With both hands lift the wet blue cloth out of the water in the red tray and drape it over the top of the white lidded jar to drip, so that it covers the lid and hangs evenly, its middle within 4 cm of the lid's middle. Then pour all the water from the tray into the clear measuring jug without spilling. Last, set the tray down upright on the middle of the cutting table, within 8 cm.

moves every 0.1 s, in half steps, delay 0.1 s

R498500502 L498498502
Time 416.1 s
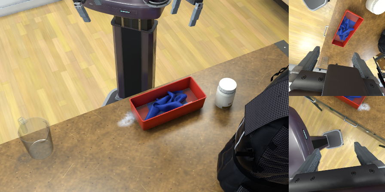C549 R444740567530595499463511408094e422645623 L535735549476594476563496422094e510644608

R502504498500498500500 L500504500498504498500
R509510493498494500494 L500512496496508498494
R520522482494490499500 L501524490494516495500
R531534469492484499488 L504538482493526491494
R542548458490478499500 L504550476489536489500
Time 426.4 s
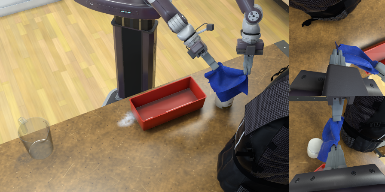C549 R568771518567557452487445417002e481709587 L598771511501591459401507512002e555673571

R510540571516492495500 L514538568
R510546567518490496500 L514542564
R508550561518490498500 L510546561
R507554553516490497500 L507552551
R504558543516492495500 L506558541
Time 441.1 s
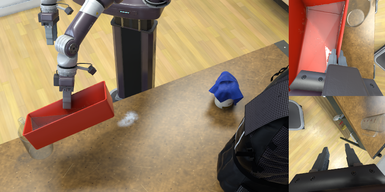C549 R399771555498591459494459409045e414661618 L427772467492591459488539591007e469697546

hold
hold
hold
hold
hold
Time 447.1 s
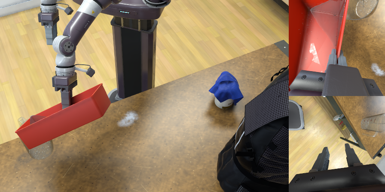C549 R398771555498591459494459409045e414661617 L429769461500583445517555582007e467698547

L498490498492506497500
L498490498492506497500
L498492498494506497500
L498494498494506495500
L500492498492506495500
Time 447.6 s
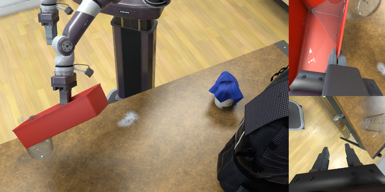C549 R399771555498591459494459409045e414661617 L428768459500580441524558578007e466698547

L498492498490506497500
L498494498490506497500
L498494498492506497500
L498492498492506497500
L496494498492506497500
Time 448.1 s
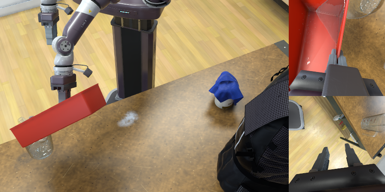C549 R398771555498591459494459409045e414661617 L427767458500576435531561573007e466698548

L496494500492508495500
L498494500490508495500
L498494500490506497500
L496494500492508497500
L496494500490508495500
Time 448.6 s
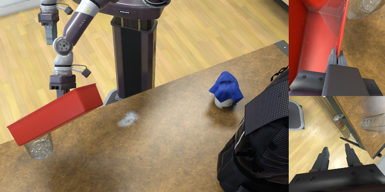C549 R398771555498591459494459409045e414661617 L425767457499572430539564566007e466698549

L496494500488508495500
L496494500488508497500
L496494502488510497500
L496494504488512495500
L496494504486514495500
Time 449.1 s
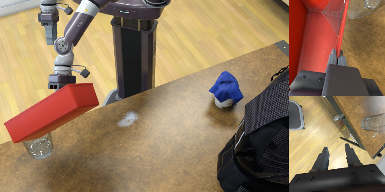C549 R398771555498591459494459409045e414661617 L424766456496565424547568556007e465699550

L494494503484516495500
L494494503482516494500
L492496503482516494500
L492496503482516494500
L492496503480514494500
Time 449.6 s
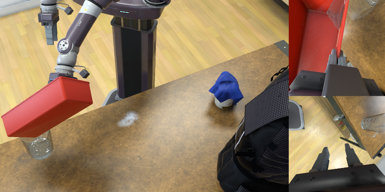C549 R398771555498591459494459409045e414661617 L421766457487553416560572536007e467701554

L493496505478510494500
L495496508478506494500
L495498512478504494500
L495498516476504496500
L496500520474502496500e497528516
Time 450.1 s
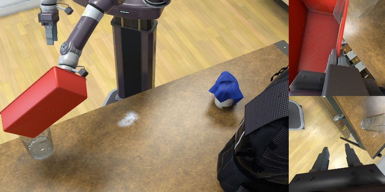C549 R399771555498591459494459409045e414661617 L419765458484538409565573519007e468708557

L498500524476502494500e495524516
L496500526478502494500
L498498520480500496500
L498498518484500497500
L499496514488500497500
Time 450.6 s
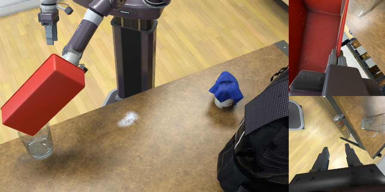C549 R398771555498591459494459409045e414661617 L418766464484518403569572502007e467716562

L501496510490500499500
L501496508492500499500
L501496508492500497500
L501496508
L501498506496500500500
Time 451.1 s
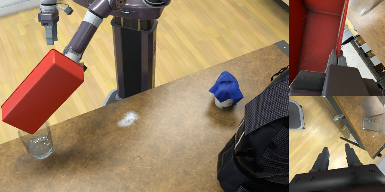C549 R398771555498591459494459409045e414661617 L417765466484511402571570497007e466718564

hold
hold
hold
hold
hold
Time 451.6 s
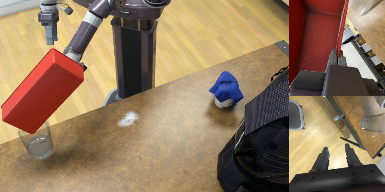C549 R398771555498591459494459409045e414661617 L417766466484511402571570496007e466719564

L504494502
hold
L504496502
hold
hold
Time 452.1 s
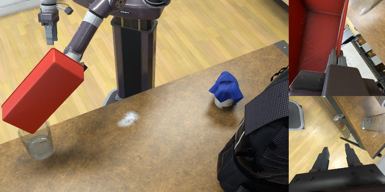C549 R398771555498591459494459409045e414661617 L418765467484511402571570496007e467718564

hold
hold
hold
L503494494506500503500
L506492482514500503500
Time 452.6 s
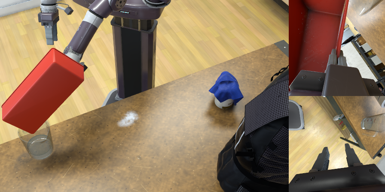C549 R398771555498591459494459409045e414661617 L418765466484511402571570497007e467718564

L509492473524500506500
L509490469531500509500
L511488473535500511500
L514488481535500511500
L517488494537492511500
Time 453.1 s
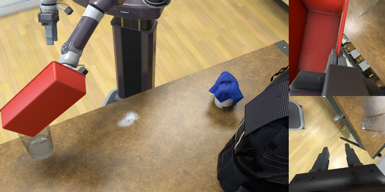C549 R398771555498591459494459409045e414661617 L419764458483537409566573517007e468709559

L520488500539482512500
L522490504539470516500
L526492506541460518500
L531494507542456524500
L539498508543456532500
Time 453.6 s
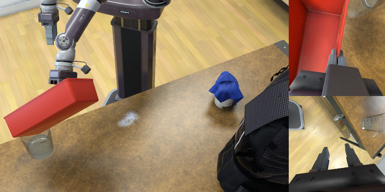C549 R398771555498591459494459409045e414661617 L426763458497570429541565563007e467693551

L559506513544454540500
L581514517548454549500
L605526520549452557500
L621538519547450559500
L625550512537454552500
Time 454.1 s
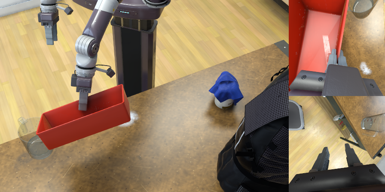C549 R399771555498591459494459409045e414661618 L449770463482591464481533592007e484687543

L626558502528462543500
L623566493517470530500
L620570487508478519500
L618572485503480512500
L614574486501482508500
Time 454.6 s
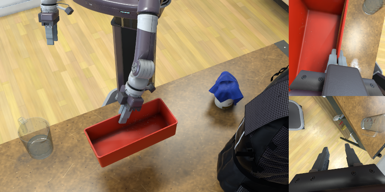C549 R399771555498591459494459409045e414661617 L482789460464589471451508587007e506697535

L598574487502484504500
L581574489500486502500
L555574493498490500500
L530572497498494498500
L512560499
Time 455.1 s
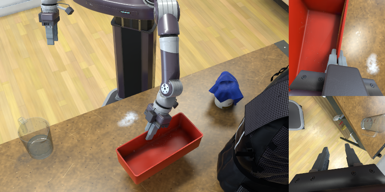C549 R399770555498591459494459409045e414661617 L501810458464588468442505581007e517715530

L502546500
L498532502
L498518504
hold
hold
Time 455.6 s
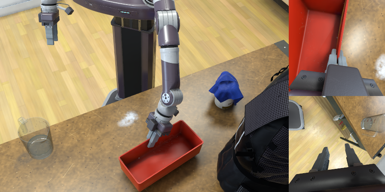C549 R399771555498591459494459409045e414661617 L502819458465588468441506581007e517723530

hold
hold
hold
L496498502
hold
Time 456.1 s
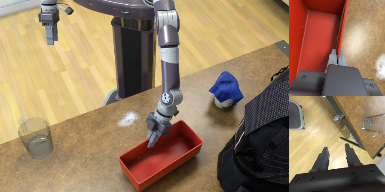C549 R399771555498591459494459409045e414661617 L501819458465588468441506581007e517723530

L498496502
hold
hold
hold
L500500502
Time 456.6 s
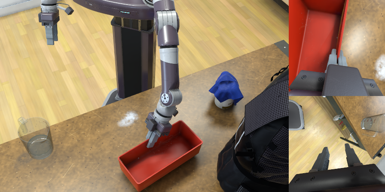C549 R399771555498591459494459409045e414661617 L501819457465588468441506581007e517723530

L500506502
L500508502
L500508504
L500508504
L500508502
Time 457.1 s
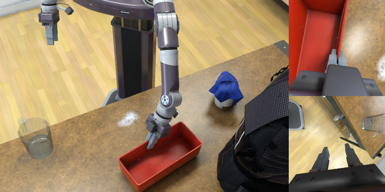C549 R399771555498591459494459409045e414661617 L501821458465588468441506581007e517725530

L500506502
L500506502
L500508502
L500496504
L500496504
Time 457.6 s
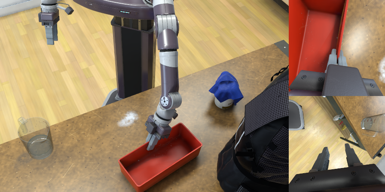C549 R399771555498591459494459409045e414661617 L501823458465588468441506581007e517727530

hold
hold
hold
hold
L498498502498500500533
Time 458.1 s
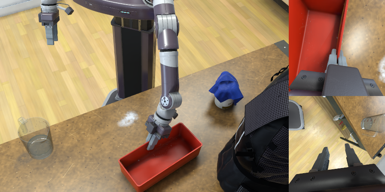C549 R399771555498591459494459409045e414661617 L501823458465588468441506581007e517727530

L498500500500500500500
L500496502
L501488506
L507476511
L511460513
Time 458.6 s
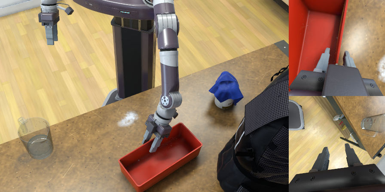C549 R399771555498591459494459409045e414661617 L502821458465588468441506581040e517724530

L516442520
L520428524
L524418528
L525414528
L524418526
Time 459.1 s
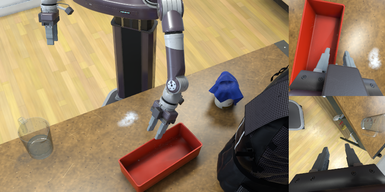C549 R399771555498591459494459409045e414661617 L508802463465588467441507581040e521704535

L520428524
L514446519
L511464513
L505480507
hold
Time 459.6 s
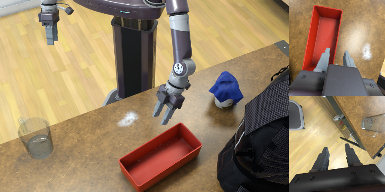C549 R399771555498591459494459409045e414661617 L512789467465588468441506581040e522694539

hold
hold
hold
L500498504
hold
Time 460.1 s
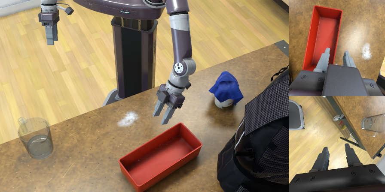C549 R399771555498591459494459409045e414661617 L512789467465588468441506581040e523693539

L500498504
hold
hold
hold
hold
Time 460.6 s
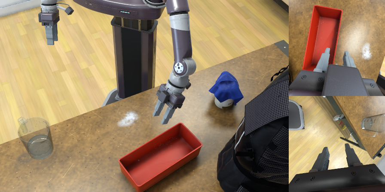C549 R399771555498591459494459409045e414661617 L512789467465588468441506581040e523693539

hold
hold
hold
hold
hold
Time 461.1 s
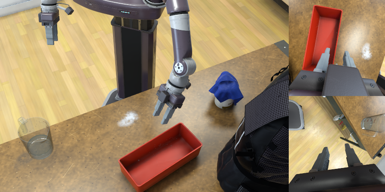C549 R399771555498591459494459409045e414661617 L512789467465588468441506581040e523693539

hold
hold
hold
hold
hold
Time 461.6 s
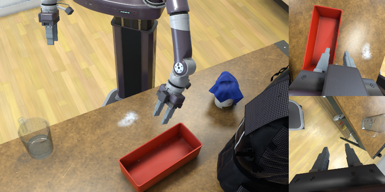C549 R399771555498591459494459409045e414661617 L512789467465588468441506581040e523693539

done
